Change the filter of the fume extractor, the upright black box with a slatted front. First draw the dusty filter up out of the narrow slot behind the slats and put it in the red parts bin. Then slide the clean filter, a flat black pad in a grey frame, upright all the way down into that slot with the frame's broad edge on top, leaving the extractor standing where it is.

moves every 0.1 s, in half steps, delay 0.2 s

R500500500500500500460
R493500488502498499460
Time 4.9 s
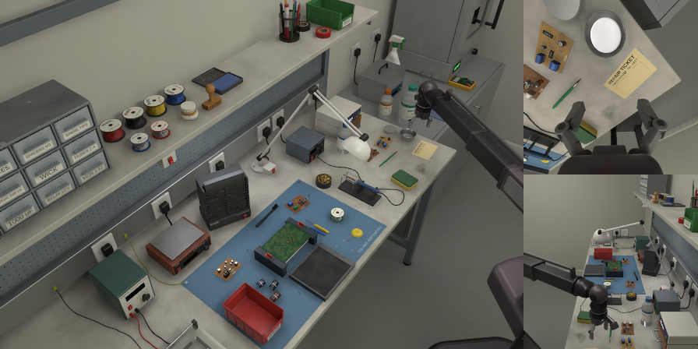C542 R667810663500600500600500508070e672761638

R483500468504494499460
R474498448507490498461
R471498435510486495500
R472498425513486491500
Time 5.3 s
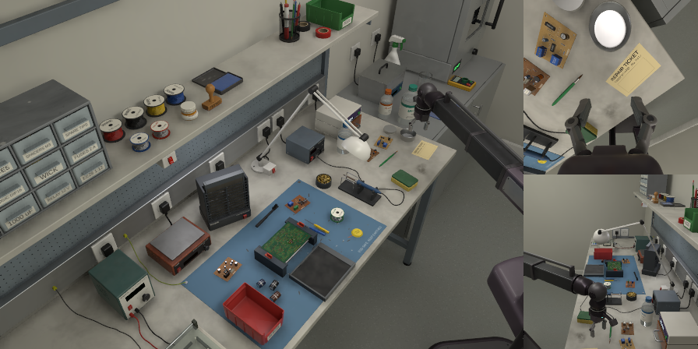C542 R664810656501600503599499512043e669761630

R469496414513486491500
R471496410514486489500
R473496410514486488500
R471494410512486487500
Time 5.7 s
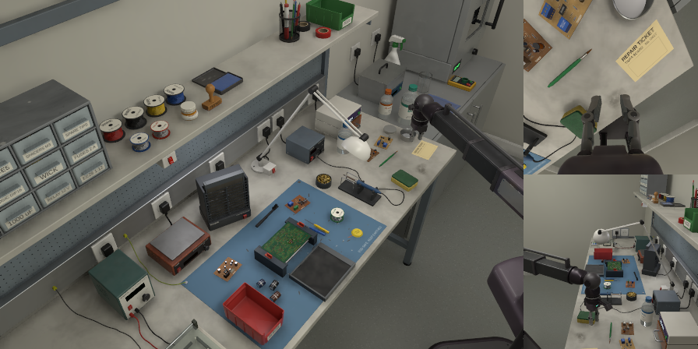C542 R657809638507599514597490523027e662761608

R471494410512486489500
R468492411512486489500
R466492412512486489500
R463492414512486489500
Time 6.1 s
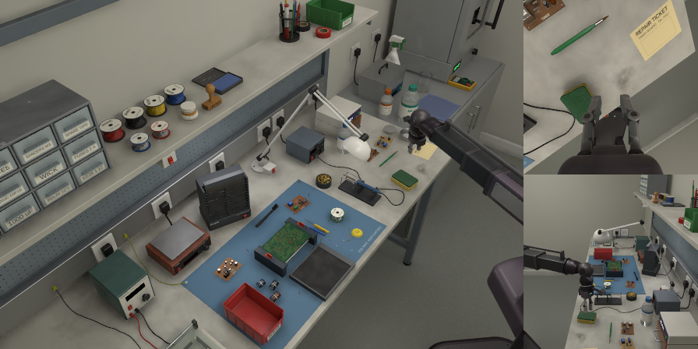C542 R650808618514596525592478531027e654761583

R461490413511484491500
R457490412513484491500
R453490413513484491500
R450490416512484493500
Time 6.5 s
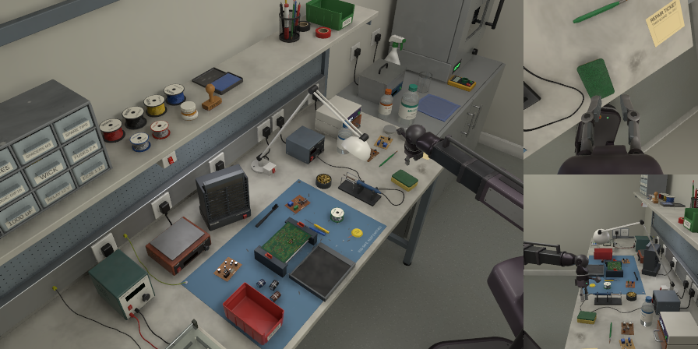C542 R641806598518592536586468539027e646761560

R447490417512484495500
R444490416510482495500
R437490417509480497500
R434490420511480497500
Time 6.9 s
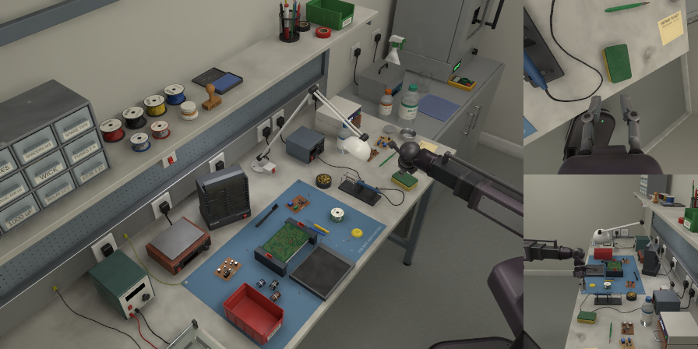C542 R630804579517587546579460547027e638761538

R430490421511480497500
R424490425511480499500
R419490428511478499500
R412490432509478498500
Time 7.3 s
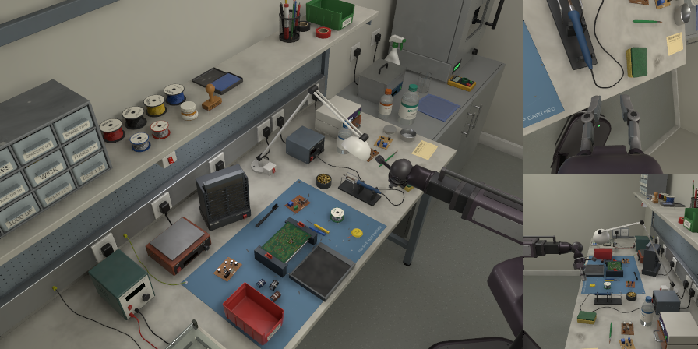C542 R614801561511582556570453554027e628761519

R406490438509478498500
R398490449509478498500
R394488458509480497500
R389488467509480497500
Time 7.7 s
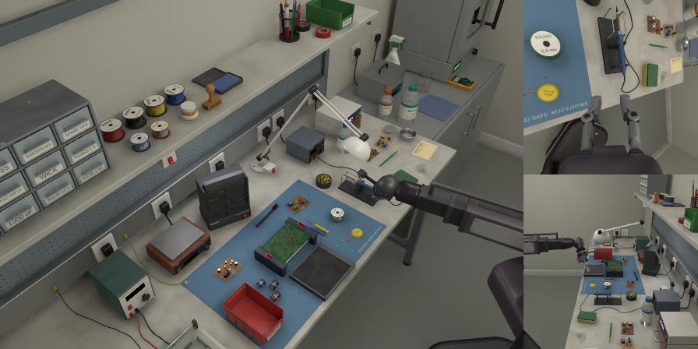C542 R593799547502577563559448561027e614761504

R386488476509480497500
R384488490510482495500
R383486500512484495500
R384486511512486495500
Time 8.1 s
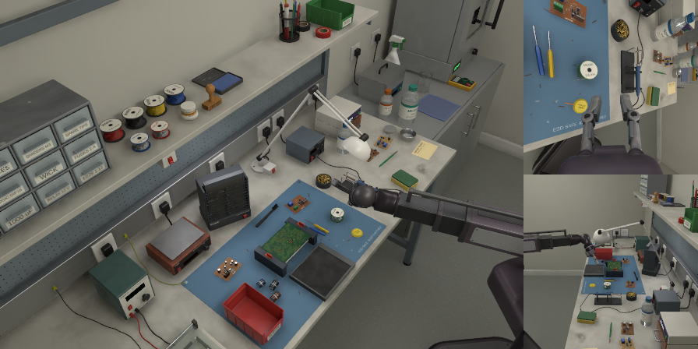C542 R568796542495572569548441565027e593761498

R387486521512488493500
R389486529512488493500
R389484536512488493500
R391484543512488493500
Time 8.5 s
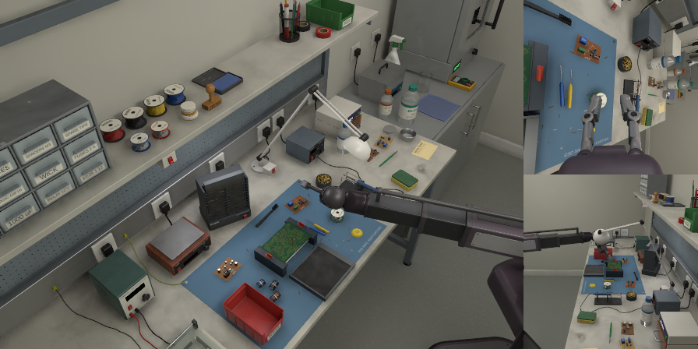C542 R542793546492566575538433563027e570761500

R394482548512486493500
R403482546512488493500
R416484537512490493500
R435488529509490497500
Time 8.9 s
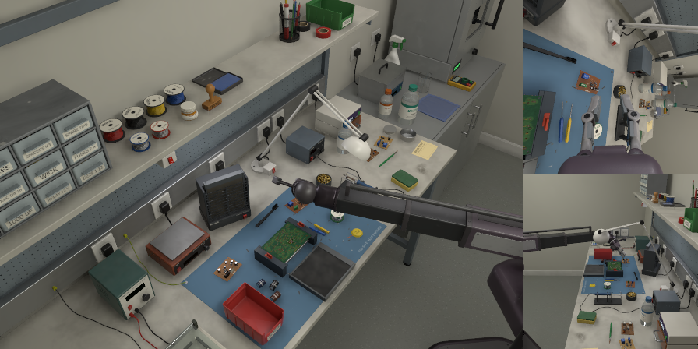C542 R519790556488559580529425559027e548761508

R455492518507492498500
R474494511504494499500
R486496504
R496498501502500501500
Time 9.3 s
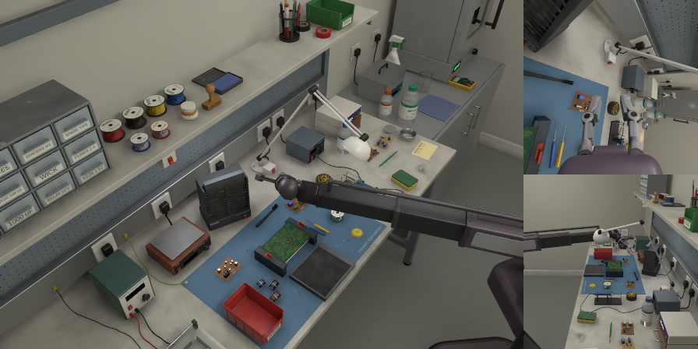C542 R508788560485555582523421557027e539761511

hold
R500500500
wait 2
R500506500e500506500
R500518500e500520500
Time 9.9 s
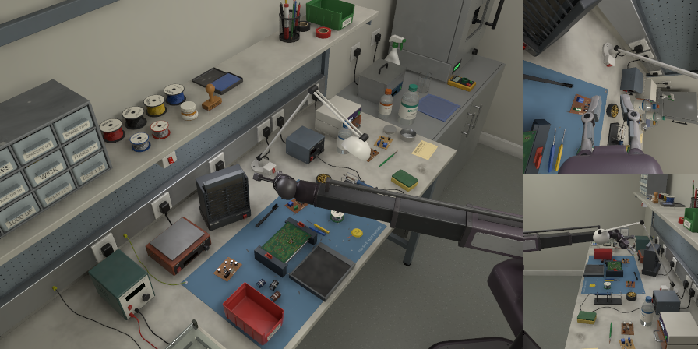C542 R507788560485554583524421556027e538761511

R500534500e502534501
R500548500e501542502
R500556500e501544504
R499554502e499544504
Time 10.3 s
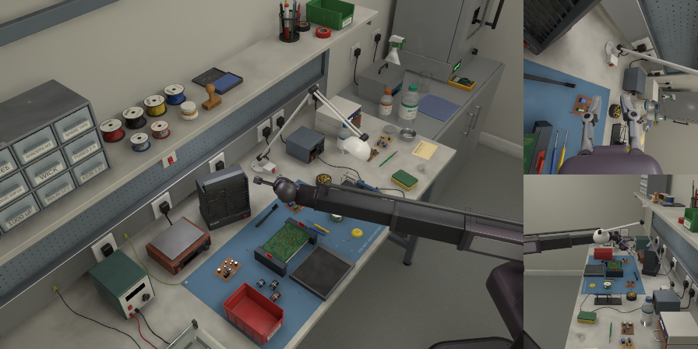C542 R507794560485554582524421557027e538768511

R501550502e499542502
R502548501e502542501
R500540500e501542496
R498526499e501532496
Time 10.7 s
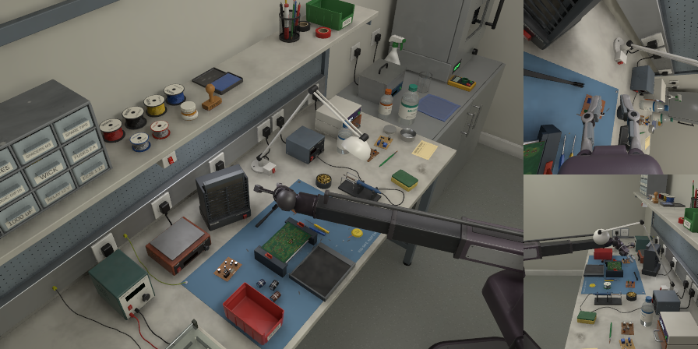C542 R507805560485555582523422557027e538778512

hold
hold
hold
hold
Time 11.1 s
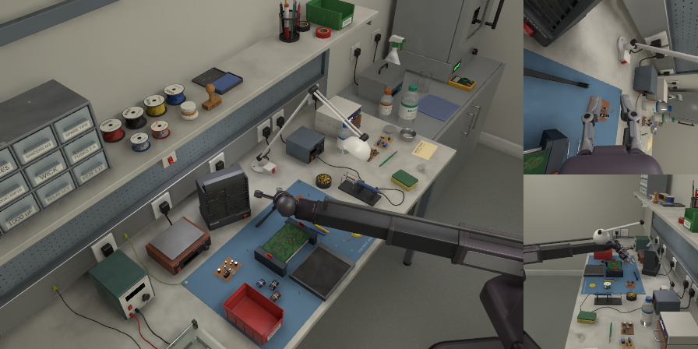C542 R507808560485554583524421556027e538782511

R485488494509494498500
R470474489518488495500
R457466483525484495500
R449460481529482494500
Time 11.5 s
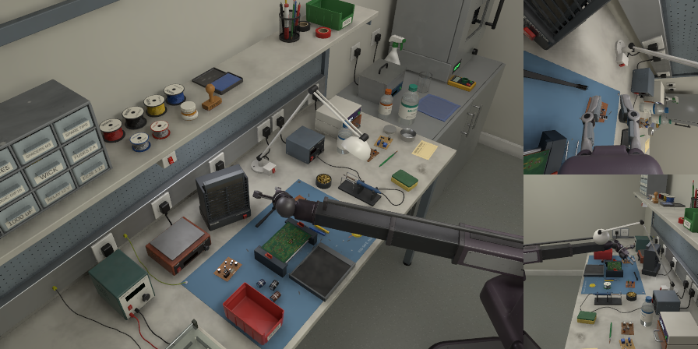C542 R504805559482549585520417552027e536782509

R442454476531480493500
R437448475536478492500
R432446476538478492500
R432448477536478492500
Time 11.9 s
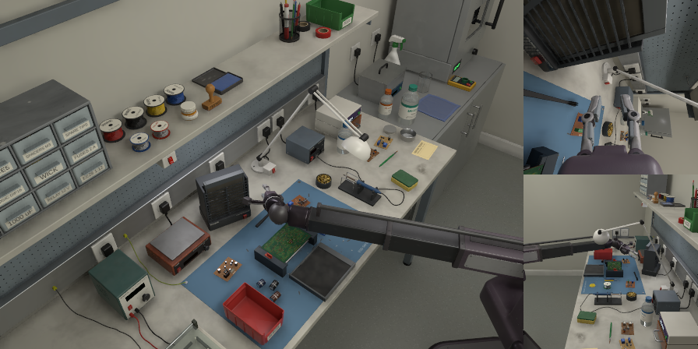C542 R491796554470529591508406532027e530782502

R436456485531482493500
R441464495525484493500
R454474501518488495500
R470484502511492497500
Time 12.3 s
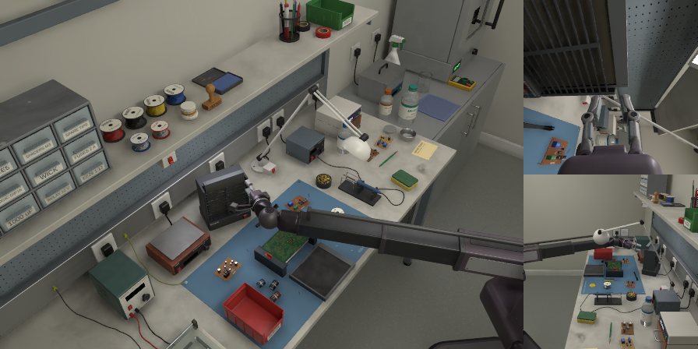C542 R477786551459509591499401510027e521782499

R483490501506496500500
R493494502
R498498501
hold
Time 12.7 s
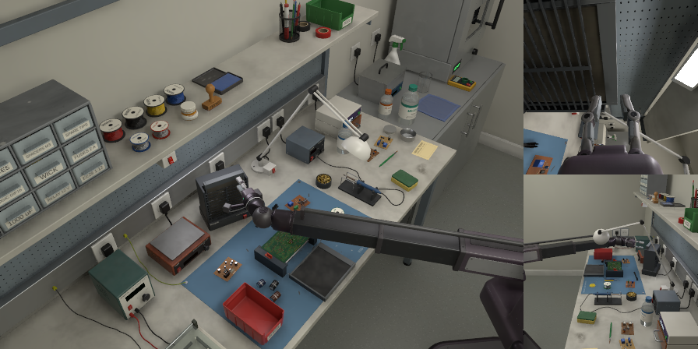C542 R472784551456505589498400504027e518782500

R500500500501500498500
hold
hold
R493500517499500502500
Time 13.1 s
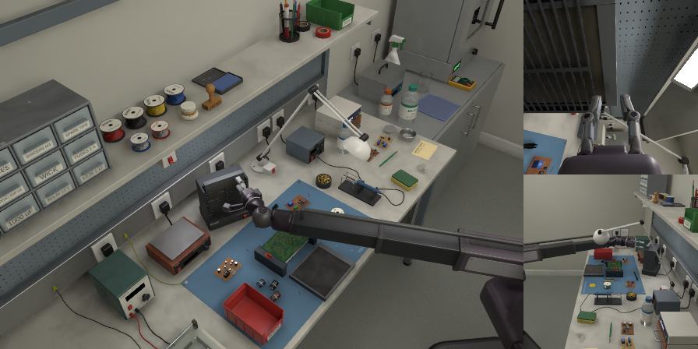C542 R472784551456505589497400504027e518782500

R486502531498500501500
R484502533
R489500524
R494498515
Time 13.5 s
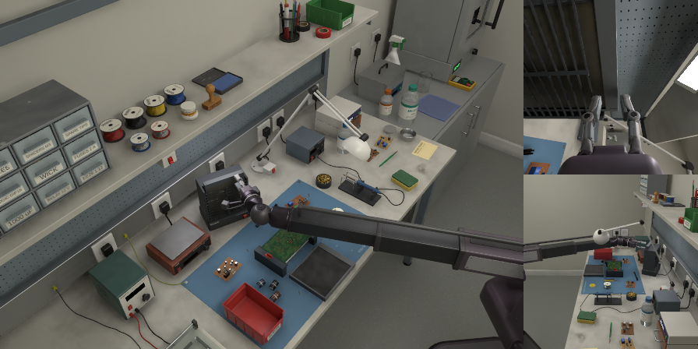C542 R470784556456505589498400505027e515782505

R495500511
R496500507
R496500505
R499498504500500500473
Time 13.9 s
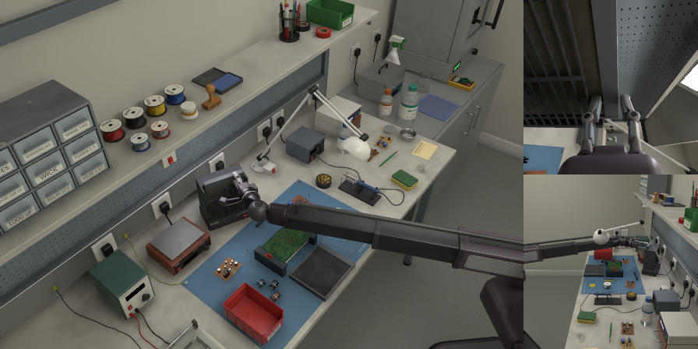C542 R468784559455505589498400505027e514782507

hold
hold
hold
hold
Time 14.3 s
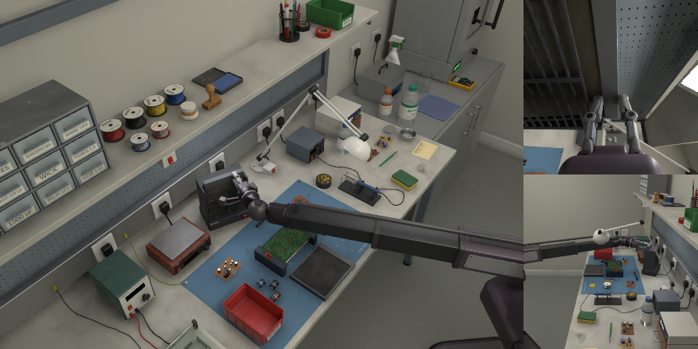C542 R468784559455505589498400505022e514782508

R500500500
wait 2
R500498500
R500490500e500488500
R500476500e498478499
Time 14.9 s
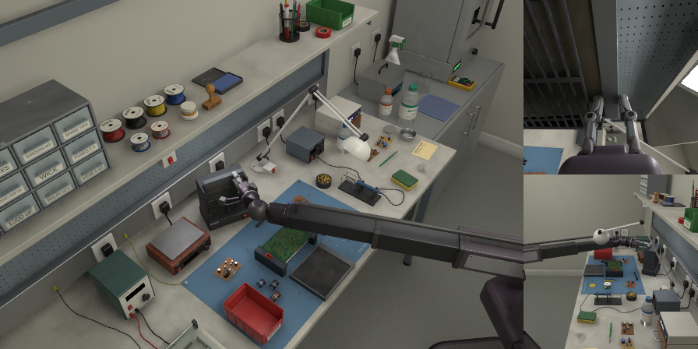C542 R468784559455505589498400505021e514781508

R500464500e500466500
R500454500e500460500
R500446500e500456500
R502444501e500456500
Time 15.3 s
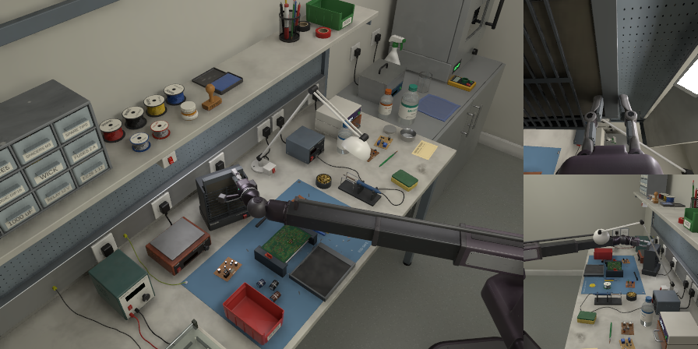C542 R468778559455505589498400505021e514774507

R502446501e500458500
R500450500e500458500
R500450500e498458499
R500450500e498458499
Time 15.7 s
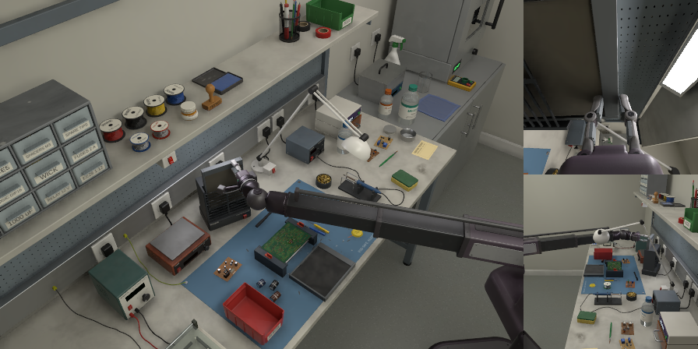C542 R468767559455504589499400503021e514764507

R500448500e498458499
R500450500e498458499
R500452500e500458500
R500450500e500458500
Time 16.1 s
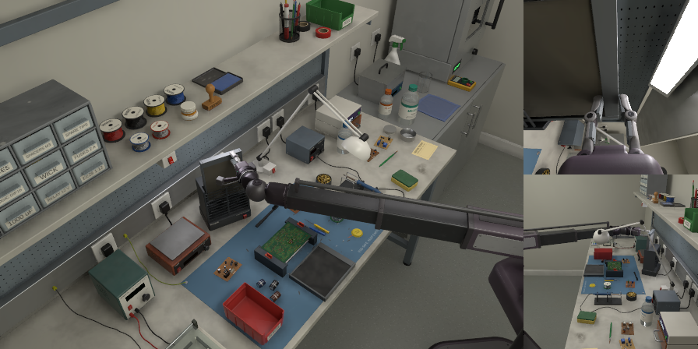C542 R468757559455503589499400503021e514754507

R500450500e500458500
R500450500e500458500
R502454501e500458500
R501462502e500458500
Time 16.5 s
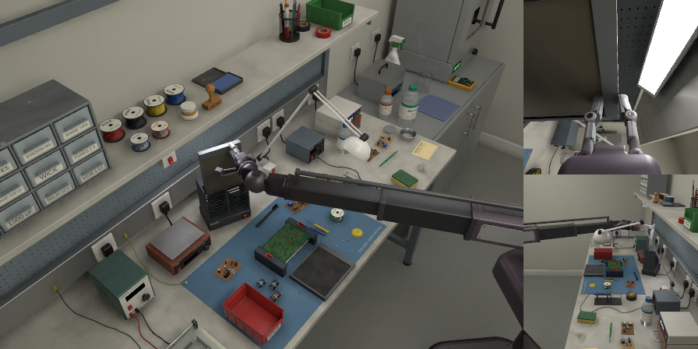C542 R468748559455504589499400503021e514744507

R499474502e498470501
R500488500
hold
R500500500
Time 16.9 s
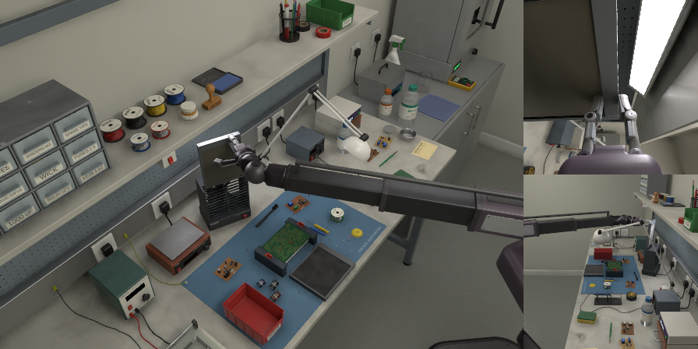C542 R468740559455505589498400505021e514738508

hold
hold
R493488481505492504500
R487478461511480505500
R486472444515472505500
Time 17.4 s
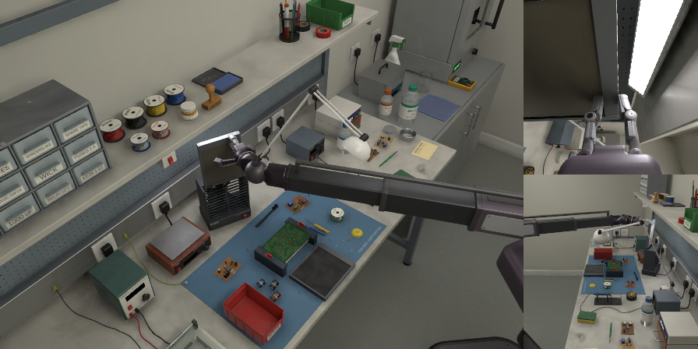C542 R468740559455504589498400504021e514738507

R483472432515466505500
R480480421512460502500
R478486412511456499500
R479494408510452495500
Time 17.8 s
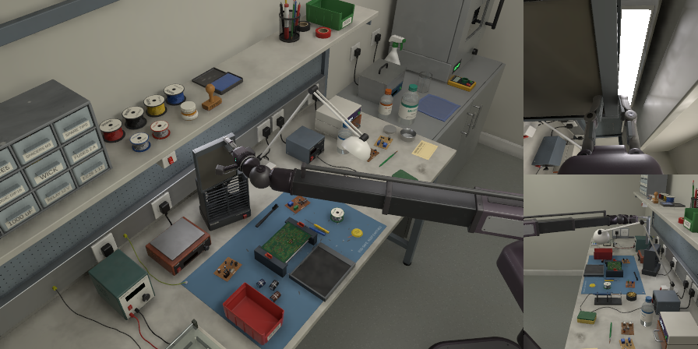C542 R464735545436494576502400494021e520738500

R480502406507452492500
R482510407503452490500
R483516409502452488500
R485518410502454488500
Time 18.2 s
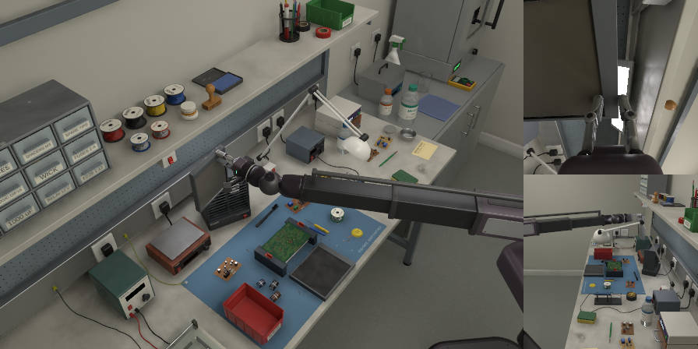C542 R460735524413493549501401488021e527738493

R488518409500454487500
R491520405500452487500
R493520404500452487500
R495522405500454487500
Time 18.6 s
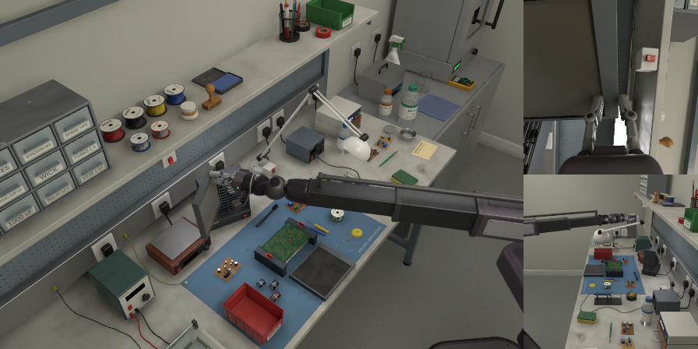C542 R457739504401502516496401487021e529738490

R496524403502454486500
R498528401503456484500
R502534402504458480500
R504540403507460477500
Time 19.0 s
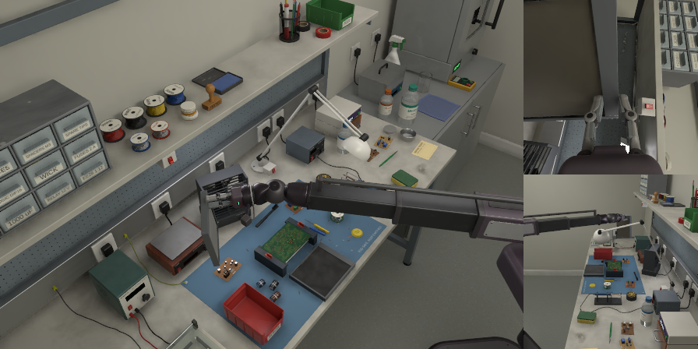C542 R456744482403512481491402484021e527738485

R504544403509462476500
R503550407511466472500
R505554412512468468500
R507558414515472465500
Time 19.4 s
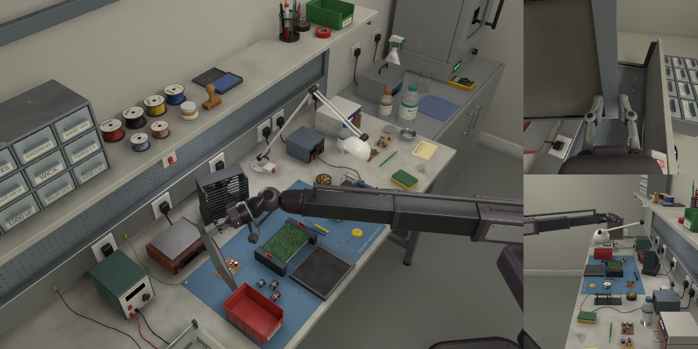C542 R457753461416530456480405474021e522738476

R510556419515476465500
R509548428512478468500
R509538442510482474500
R506526458508486481500
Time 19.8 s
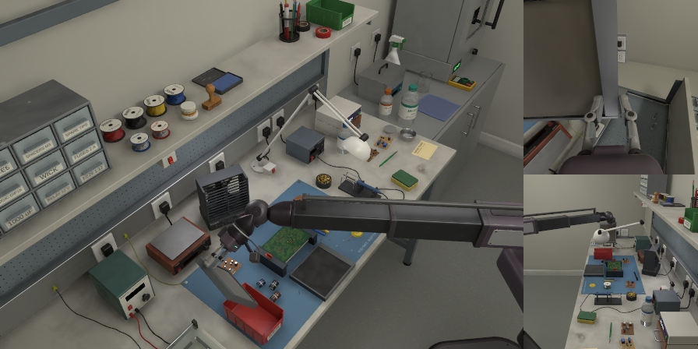C542 R459765442437555445463416459021e513738465

R506514473504490487500
R505506485500494492500
R502502492
hold
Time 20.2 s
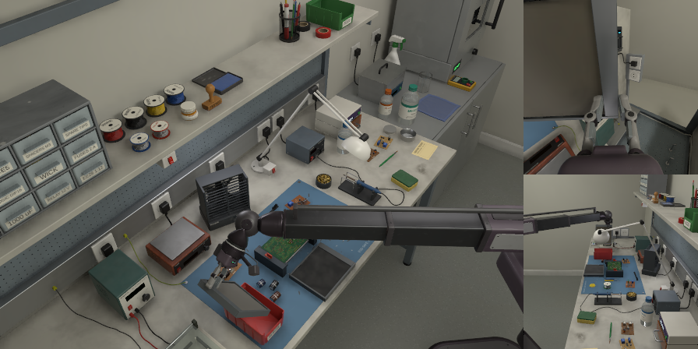C542 R460770433451565442457424452021e509738459

R500500500500500500500
R500498500
hold
R499500502502500499500
R506510508508498494500
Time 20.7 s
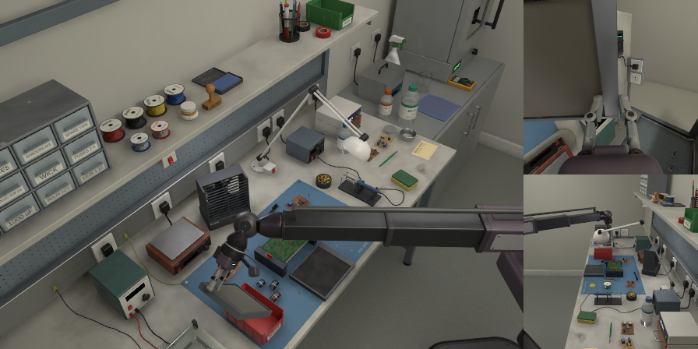C542 R460770433451565442457424452021e509738459

R512518514512496489500
R513522519514496489500
R513520520514496489500
R509512513509498492500
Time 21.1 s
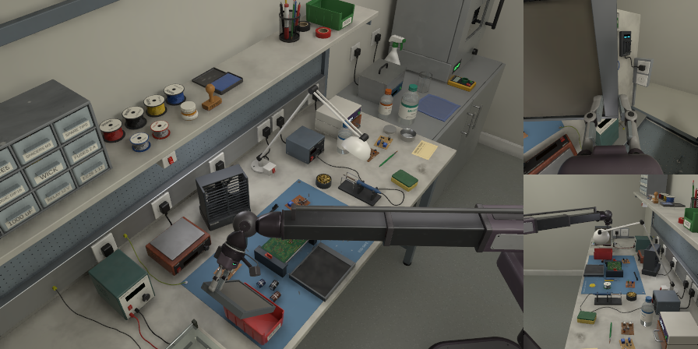C542 R462773435457572446453431445021e508738459

hold
hold
R500500500
hold
hold
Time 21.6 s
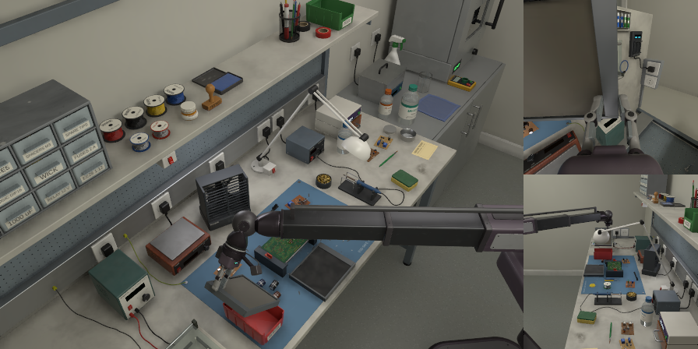C542 R463775437460576449452435442021e508738460

R500504500
R500514500e500516500
R500528500e499530502
R500542500e498538499
R500552500e497544497
